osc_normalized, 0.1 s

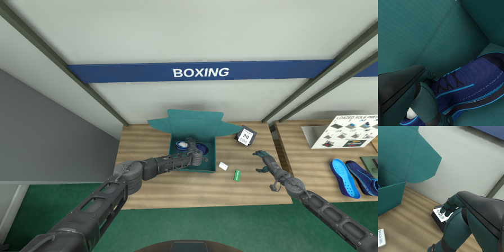R 334 -408 191, 19 22 -96, 98 6 21, 76, tips 15 1 124, 21 92 125, 4 92 125, -12 93 121. L 459 1 66, 3 32 -95, -100 9 0, 63, tips 15 -9 124, 22 -88 125, 4 -86 125, -12 -84 122. Base. Head 0 66. Camera 220 0 977, 41 0 -91, 0 -100 0

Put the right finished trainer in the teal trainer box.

[0.000, 0.000, 0.000, 0.000, 0.000, 0.000, -0.59, 0.000, 0.000, 0.000, 0.000, 0.000, 0.000, 0.000, 0.000, 0.000, 0.000, 0.000, 0.000, 0.000, 0.000, 0.000, 0.000, 0.000, 0.000, -0.21, 0.000, 0.000, 0.000, 0.000, 0.000, 0.000, 0.000, 0.000, 0.000, -0.002, 0.007, 0.001, 0.000, 0.000, 0.000, 0.000, 0.000]
